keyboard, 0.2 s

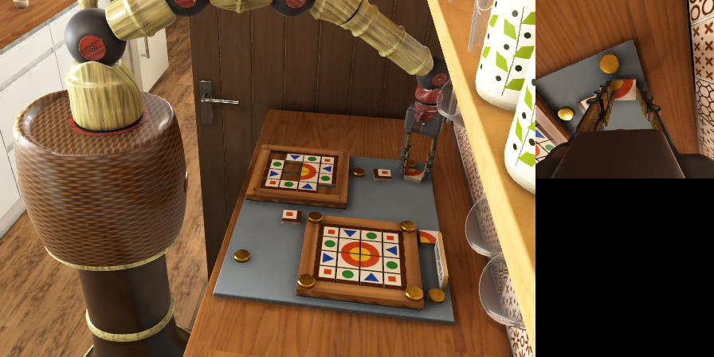R 407 804 1257, -1 100 -1, 89 0 -46, 45. Base. Camera 843, 0 55 83, 100 0 0

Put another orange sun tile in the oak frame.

> r7 s1 x8
